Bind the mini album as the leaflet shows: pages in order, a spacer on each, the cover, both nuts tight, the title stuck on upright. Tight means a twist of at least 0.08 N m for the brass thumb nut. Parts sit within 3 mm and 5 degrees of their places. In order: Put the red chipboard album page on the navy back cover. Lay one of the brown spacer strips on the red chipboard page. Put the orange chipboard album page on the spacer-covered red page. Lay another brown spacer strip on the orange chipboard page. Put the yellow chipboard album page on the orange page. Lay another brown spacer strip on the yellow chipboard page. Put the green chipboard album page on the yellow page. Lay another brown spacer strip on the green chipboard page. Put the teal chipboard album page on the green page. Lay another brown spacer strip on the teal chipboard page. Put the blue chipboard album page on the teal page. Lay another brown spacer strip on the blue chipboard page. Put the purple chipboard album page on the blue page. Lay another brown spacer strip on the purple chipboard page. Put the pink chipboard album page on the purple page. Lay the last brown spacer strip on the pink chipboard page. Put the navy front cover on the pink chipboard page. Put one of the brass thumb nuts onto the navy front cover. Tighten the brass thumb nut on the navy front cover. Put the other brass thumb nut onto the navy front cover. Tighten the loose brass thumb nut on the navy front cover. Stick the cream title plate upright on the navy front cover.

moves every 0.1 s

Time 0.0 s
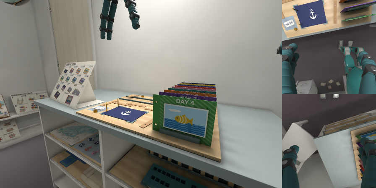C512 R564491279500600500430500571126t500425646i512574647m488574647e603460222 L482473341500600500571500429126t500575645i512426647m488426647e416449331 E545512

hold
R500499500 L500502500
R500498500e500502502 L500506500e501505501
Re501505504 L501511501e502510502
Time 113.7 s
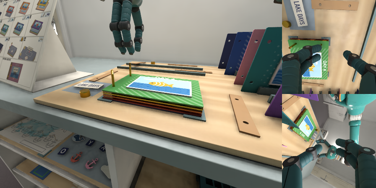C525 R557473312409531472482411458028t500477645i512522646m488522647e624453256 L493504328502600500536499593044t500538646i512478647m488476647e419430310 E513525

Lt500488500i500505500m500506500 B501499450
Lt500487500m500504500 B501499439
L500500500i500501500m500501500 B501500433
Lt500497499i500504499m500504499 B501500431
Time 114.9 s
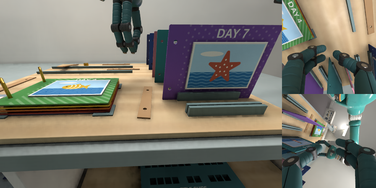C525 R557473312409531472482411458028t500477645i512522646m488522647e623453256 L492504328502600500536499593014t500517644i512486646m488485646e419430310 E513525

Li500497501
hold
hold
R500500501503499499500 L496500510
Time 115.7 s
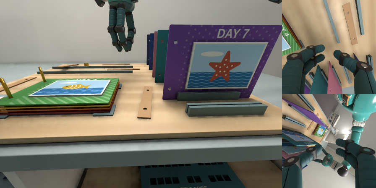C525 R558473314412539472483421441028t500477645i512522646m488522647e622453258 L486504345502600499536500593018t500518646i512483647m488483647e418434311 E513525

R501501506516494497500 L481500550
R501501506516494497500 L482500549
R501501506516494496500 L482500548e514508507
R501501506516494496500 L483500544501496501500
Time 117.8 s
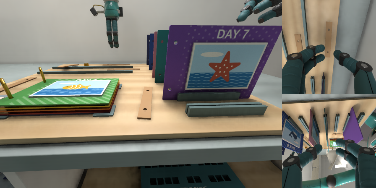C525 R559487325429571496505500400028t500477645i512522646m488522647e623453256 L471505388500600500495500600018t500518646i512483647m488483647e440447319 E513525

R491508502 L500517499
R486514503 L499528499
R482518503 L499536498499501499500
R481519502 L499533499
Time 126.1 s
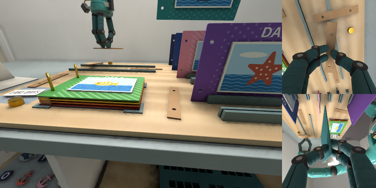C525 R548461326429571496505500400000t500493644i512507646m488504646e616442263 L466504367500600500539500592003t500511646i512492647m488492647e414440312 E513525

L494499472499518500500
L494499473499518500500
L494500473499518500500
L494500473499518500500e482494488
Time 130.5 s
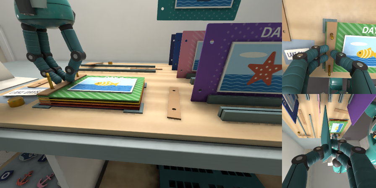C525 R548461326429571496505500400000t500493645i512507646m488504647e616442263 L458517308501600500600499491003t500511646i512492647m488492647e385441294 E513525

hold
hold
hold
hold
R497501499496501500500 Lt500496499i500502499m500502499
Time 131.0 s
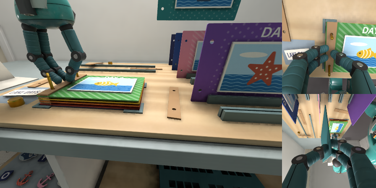C525 R548461326429571496505499400000t500493645i512507646m488504647e616442263 L458517308501600500600499491003t500511646i512492647m488492647e385441294 E513525

R494502497492502501500 L500498500t500518506i500480505m500480505
R490503495487503501500 L500492500t500549504i500457504m500453504
R487504494483503501500 L500483500t500566496i500436497m500437497
R486504494481504501500 L500469500t500550491i500452494e499488493
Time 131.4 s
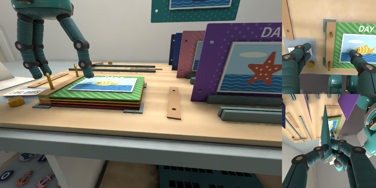C525 R543463323428567484501478402000t500493645i512507646m488504647e613443266 L458512308501600500600499491107t500565649i512442651m488441650e385440293 E513525

R486505494481504501500 L501455501500498500500t500527491i500467491m500468491e498484491
R486505493482504501500 L502448500500495499500t500510495e499485491
R486505493482504501500 L503447500500491499500t500505497i500492496e501486493
R486505493481504501500 L504447500499488499500
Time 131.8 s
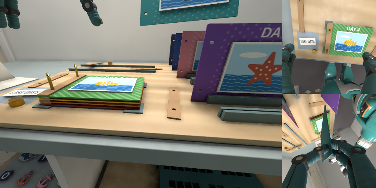C525 R537465320425560471496452412000t500493645i512507646m488504647e610445270 L459489308502600501600498501126t500581642i512420643m488419643e384433289 E513525

R486505494481504501500 L505448499499487498500
R485504494482504501500 L505450499499487498500
R484505494482503502500 L504454500499487499500
R481508496481503502500 L504469500499485499500t500499501
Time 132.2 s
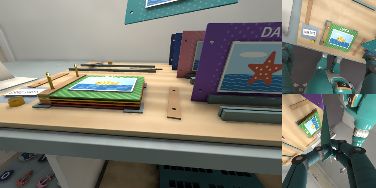C525 R530467317423548459493429430000t500493645i512507646m488504647e607448274 L461468308504600501598496521126t500583641i512419643m488419643e387428288 E513525

R477510498481502502500 L504484500499483498500
R473511499481501502500 L502495500499482497500e499496496
R472511499481501503500 L502499500500482497500
R472511499481501503500 L502500500500482498500
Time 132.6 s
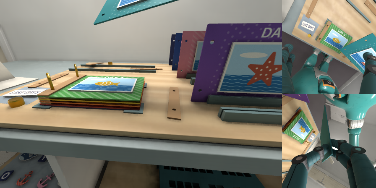C525 R518471317420532449495412453000t500493644i512507646m488504647e600454280 L462466308508600502588492547126t500582642i512419643m488419643e387426287 E513525

R472512499481501503500 L503500500499482498500
R472511499482501503500 L503500499499481498500e499503501
R472512499481501502500 L503501499499481497500
R471511499481501502500 L503501499499482497500
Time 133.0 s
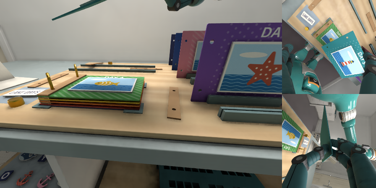C525 R506476316419514443497402480000t500493644i512507646m488504647e592462285 L463466307511599503571490570126t500582642i512419643m488419643e386427287 E513525

R472511499482501502500e483517508 L503500500500482498500
R478509499485501502500e486513506 L503499500500482498500
R485507500489501502500 L503500499499481497500
R492503500 L503503499499481497500
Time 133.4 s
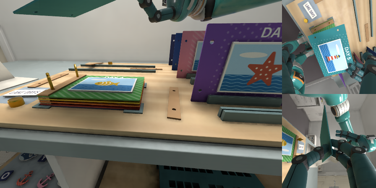C525 R497479316418500442500400500000t500493644i512507646m488504647e586469288 L465466307513599506548488587126t500582642i512419643m488419643e386427286 E513525

L504507499499482498500e500504503
L506510499500482498500
L507511499500482498500
L505509499499486498500
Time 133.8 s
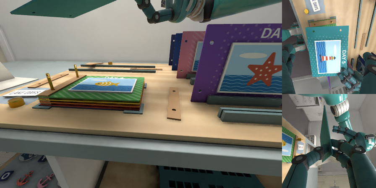C525 R497479316418500442500400500000t500493644i512507646m488504647e585469288 L467471307514599509523488596126t500582642i512419643m488419643e386428287 E513525

L503506499499490498500
L502503500500494499500
hold
Rt500522487i500480489m500479488
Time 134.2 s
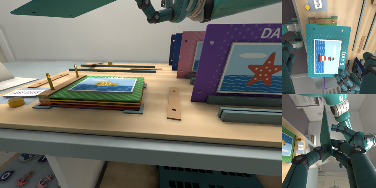C525 R497479316418500442500400500000t500492644i512507645m488504647e586469288 L468472307515598510516488598126t500582642i512419643m488419643e386429288 E513525

hold
L500501500
L500506500500501499500
L501511500499501497500
L503519501498501494500
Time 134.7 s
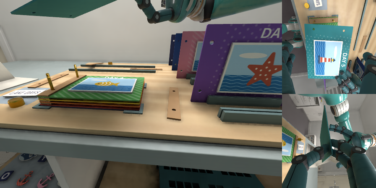C525 R497479316418500442500400499000t500492644i512507645m488504646e586469288 L468475307518598509517488598126t500582642i512419643m488419643e385430287 E513525

R500500500499500500500 L504526501498502493500
L504528501499502495500
L504525501499501496500
L504517501
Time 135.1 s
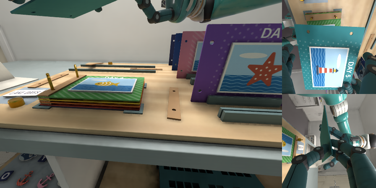C525 R497479316418500442500400500000t500492644i512507645m488504646e586469288 L470486307525597506518489598126t500582642i512419643m488419643e382434287 E513525

L503510501
L502505500
hold
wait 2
Lt500494503i500504503m500507504
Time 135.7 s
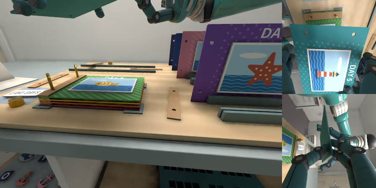C525 R497479316418500442500400500000t500492644i512507645m488504646e586469288 L471488307526596506518489598126t500582642i512419643m488419643e382435287 E513525

hold
Li500505503m500508503
Li500507502m500508501
Lt500498501i500507501
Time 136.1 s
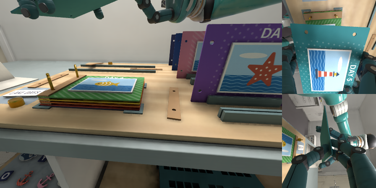C525 R497479316418500442500400500000t500492644i512507645m488504646e586469288 L471488307526596506518489598126t500576645i512427646m488429647e382435287 E513525

Lt500498501m500502500
Lt500496500i500506500m500498500
Lt500499500i500506500
Lt500499501i500502501m500502501
Lt500494503i500504502m500507502
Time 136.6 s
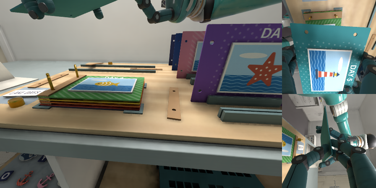C525 R497479316418500442500400500000t500492644i512507646m488504646e586469288 L471488307526596506518489598126t500575645i512432646m488429647e382435287 E513525

Lt500488504i500507503m500510502
Lt500487504i500509503m500510502
Li500509503
Li500510502
hold
Li500509502
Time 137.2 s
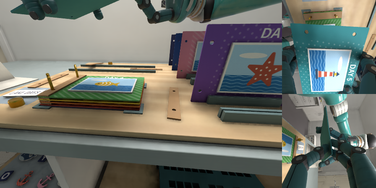C525 R497479316418500443500400500000t500492645i512508646m488504647e586469288 L471488307526596506518489598123t500573646i512433647m488432647e382435287 E513525

hold
Rt500512495i500489495m500489495
Rt500501500i500499500m500499500
Rt500499500i500501500m500501500
Rt500498500i500502500m500503500
Rt500497499i500503499m500503499
Rt500492500i500508500m500512500
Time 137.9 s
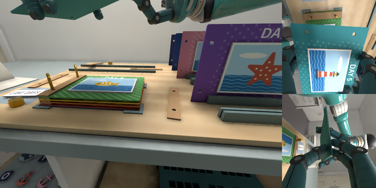C525 R497479316418500442500400500003t500489645i512511646m488507646e586469288 L471488307526596506518489598123t500572646i512432647m488432647e382435287 E513525

Rt500486500i500513500m500515500
Rt500489500i500510500
Rt500495500i500505500
hold
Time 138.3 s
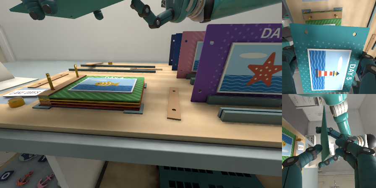C525 R497479316418500442500400500027t500477645i512521646m488521647e586469288 L471488307526596506518489598123t500572646i512433647m488432647e382435287 E513525

Ri500501501
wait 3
R503499502
R509497506
R518495512501500500500 L500501500
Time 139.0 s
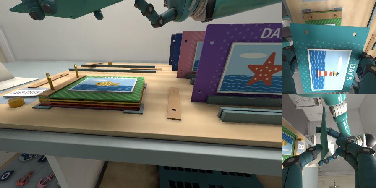C525 R500478318418500442500400500028t500477645i512522647m488522647e586469288 L471488307526596506518489598123t500572646i512433647m488432647e382435287 E513525

R526492518502500499500
R528492519506500499500 L501509499499499503500
R526493516511500499500 L504521498498497507500
R524494514515499498500 L506533498497495511500e525497524
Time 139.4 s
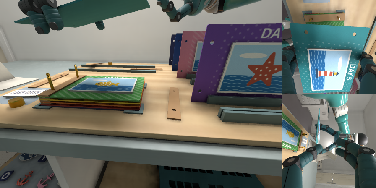C525 R512475325418508443499401488027t500477645i512522647m488522647e585466289 L472495307519598505516492598123t500572646i512433647m488432647e385435291 E513525

R523494513517499498500 L508541498496494514500e534498531
R522495512517499498500 L507539498496494514500e535503531
R522495511517499497500 L505531498497496510500e528503522
R519496509515499498500 L503518499498498506500e517503513
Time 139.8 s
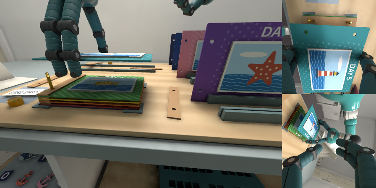C525 R521473330420525446495407463027t500477645i512522647m488522647e584460289 L474509306501600500509500600123t500572646i512433647m488432647e399435302 E513525

R514496507512499498500 L501506499
R508498505507499499500
L500500500
hold
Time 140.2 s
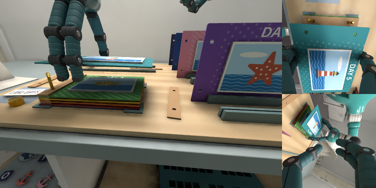C525 R524473332420531448495411455027t500477645i512522647m488522647e583457289 L474510306500600500509500600123t500572646i512433647m488432647e401436304 E513525

hold
hold
L494502500502500499500t500490503m500509502
L489505501504499498500
L488505501503499498500
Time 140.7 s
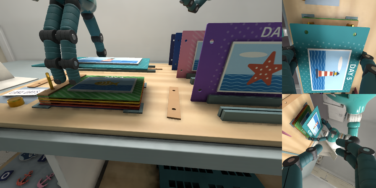C525 R524473332420531448495411455027t500477645i512522647m488522647e583457289 L472511306501600503508497600123t500573646i512433647m488433647e397436302 E513525

L491504500502500498500
L496504500502500499500
L499504500
L500504500
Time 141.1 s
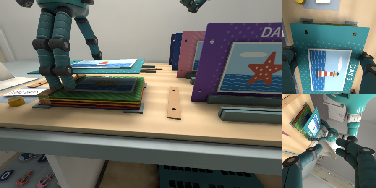C525 R524473332420531448495411456027t500477645i512522647m488522647e583457289 L470513306503600505508495600123t500573646i512433647m488433647e395437300 E513525

L500505500
L500510500
L500514500
L500516500
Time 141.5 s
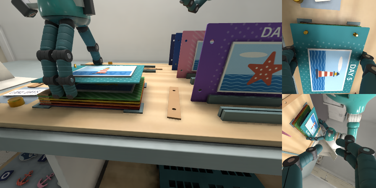C525 R524473332420531448495411456027t500477645i512522647m488522647e583457289 L470517306503600505508495600123t500573646i512433647m488433647e395439302 E513525

L499515500
L499510501
hold
hold
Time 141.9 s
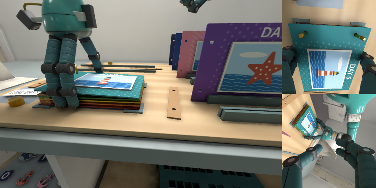C525 R524473332420531448495411455027t500477645i512522647m488522647e583457289 L470521306503600505508495600124t500573646i512432647m488432647e395441303 E513525

hold
Lt500495502i500504502m500504502
Lt500501500i500500501m500500501
Lt500502500i500499500m500499500
Lt500502499i500498500m500498500
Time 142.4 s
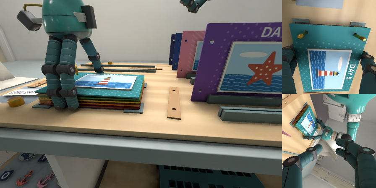C525 R524473332420531448495411456027t500477645i512522647m488522647e583457289 L470521306503600505508495600126t500576645i512430647m488430647e396441303 E513525

Lt500503499i500497500m500497500
Lt500507496i500491497m500491497
Lt500505497
Lt500502498
